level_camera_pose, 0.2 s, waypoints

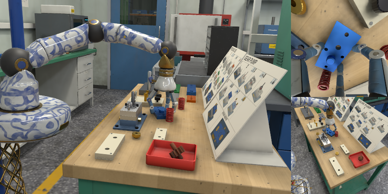R 89 344 1114, -1 100 0, 98 1 18, 68, tips 0 -47 147, 33 22 146, -33 22 146. Base. Camera 1210, 1 25 97, 100 -4 0
R522586528499600500598501518068t500500500i500500500m500500500 B500500500

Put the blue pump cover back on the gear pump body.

R522583529499600500598501518054t500513498i496489498m504490498
